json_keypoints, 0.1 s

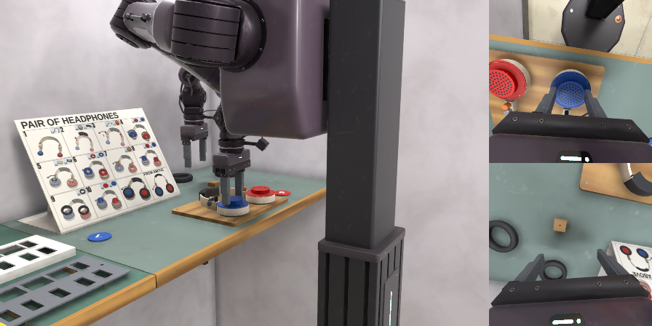R 581 -335 89, 0 0 -100, -26 96 0, 104. L 290 -139 53, 0 0 -100, -6 100 0, 54. Base. Camera -394 803 375, 55 -81 -20, -83 -56 -1
{"right": {"points": [580.3, -334.9, 208.9, 597.0, -394.6, 89.1, 564.5, -275.4, 88.8]}, "left": {"points": [290.4, -138.7, 173.4, 288.3, -102.3, 53.3, 292.5, -175.8, 53.6]}, "base": [0.0, 0.0, 0.000]}

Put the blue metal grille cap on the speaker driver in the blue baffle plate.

{"right": {"points": [580.5, -335.0, 208.7, 597.1, -394.7, 88.9, 564.6, -275.5, 88.6]}, "left": {"points": [290.6, -138.2, 172.0, 291.9, -106.5, 52.0, 288.8, -170.3, 52.1]}, "base": [0.1, 0.0, 0.000]}
